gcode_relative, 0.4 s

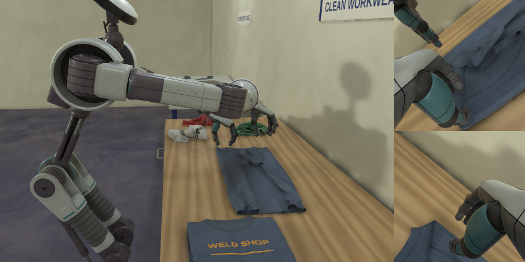R 788 282 911, 3 1 -100, 98 17 4, 42, tips 21 27 153, 30 89 154, 6 90 154. L 594 307 854, 3 0 -100, -99 17 -3, 42, tips 21 -27 153, 30 -89 155, 6 -89 154. Base. Camera 340 -1344 1417, 7 96 -29, 100 -7 0

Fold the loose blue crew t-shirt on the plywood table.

T1 G91 G1 X-0.1 Y13.8 Z-37.3 A0.0 B0.0 C0.0 S42.3
T2 G91 G1 X0.0 Y0.0 Z0.0 A0.0 B0.0 C0.0 S42.8
